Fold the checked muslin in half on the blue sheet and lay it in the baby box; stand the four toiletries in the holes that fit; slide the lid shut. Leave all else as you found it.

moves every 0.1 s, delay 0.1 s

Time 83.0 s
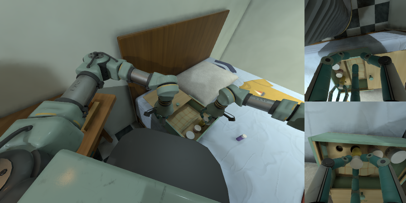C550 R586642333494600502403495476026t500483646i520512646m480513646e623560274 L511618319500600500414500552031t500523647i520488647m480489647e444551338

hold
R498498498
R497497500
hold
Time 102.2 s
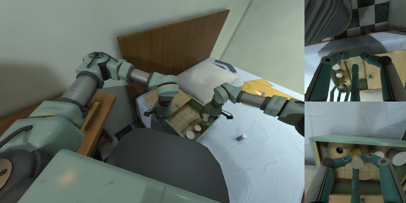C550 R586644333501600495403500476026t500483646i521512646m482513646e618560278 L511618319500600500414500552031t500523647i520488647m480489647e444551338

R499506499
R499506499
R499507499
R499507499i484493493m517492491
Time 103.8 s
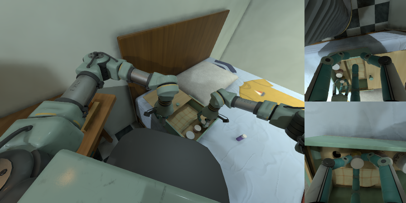C550 R586653333501600495403500477026t500483646i522512646m483513645e617566279 L511618319500600500414500552031t500523647i520488647m480489647e444551338

Rt499511495i483495493m515491492
hold
hold
hold
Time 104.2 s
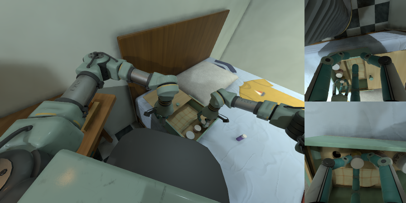C550 R586653333501600495403500476026t500483646i522512646m483513645e617565279 L511618319500600500414500552031t500523647i520488647m480489647e444551338

hold
Rt500506497i490497497m509495496
Rt500501500i499500500m501499500
Rt500499500i501501500m499501500
Rt500497500i502501500m498501500
Rt500496500i503502500m497502500
Rt500491500i504503500m495502500
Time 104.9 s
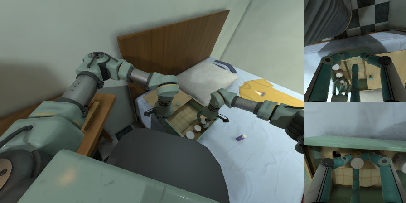C550 R586653333501600495403500476031t500480646i524513647m480514645e617565279 L511618319500600500414500552031t500523647i520488647m480489647e444551338

Rm495501501
Rt500494500i501501500m497499501
Ri498499500
hold
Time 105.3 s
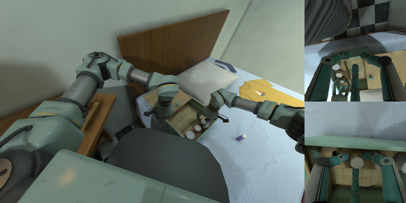C550 R586653333501600495403500476042t500472646i526515647m475515646e617565279 L511618319500600500414500552031t500523647i520488647m480489647e444551338

R500495499
R500489499m499500500
R500478499
R500465499
R509457496500502500500
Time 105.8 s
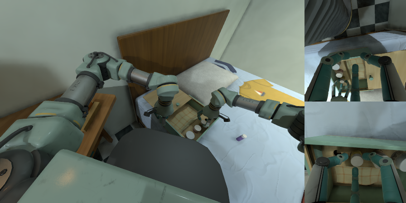C550 R586648333501600495403500476041t500471646i525514647m475514646e618563278 L511618319500600500414500552031t500523647i520488647m480489647e444551338

R524457490499507499500
R543466482498513498500
R559479476496518497500
R570491472496521497500
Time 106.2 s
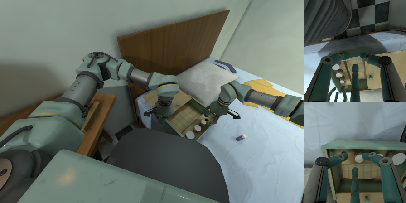C550 R593637330502600495401501484042t500471646i525514647m475514646e622557275 L511618319500600500414500552031t500523647i520488647m480489647e444551338

R575497470496522497500
R577500470496523497500
R577501469496523496500
R574504470496522496500
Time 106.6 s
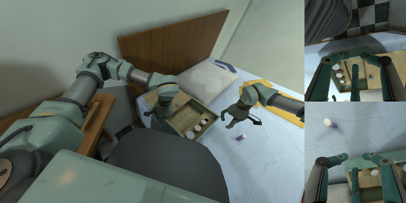C550 R616637321503599490400503507042t500471646i525514647m475514646e630554264 L511618319500600500414500552031t500523647i520488647m480489647e444551338

R567509473497518497500
R558516477498513498500
R547523481
R536525485499503499500
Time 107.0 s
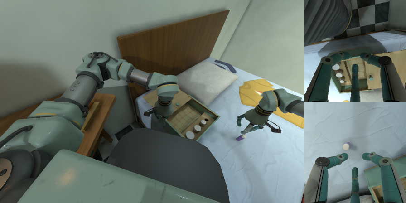C550 R637640313503599486404506526042t500471646i525514647m475514646e634556256 L511618319500600500414500552031t500523647i520488647m480489647e444551338

R525522489
R516515493
R508508496500500499500
hold
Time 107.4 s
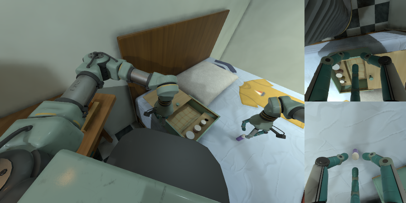C550 R645647310503599485404507527042t500471646i525514647m475514646e633560255 L511618319500600500414500552031t500523647i520488647m480489647e444551338

hold
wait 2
R497502499
R495507500
R494515500
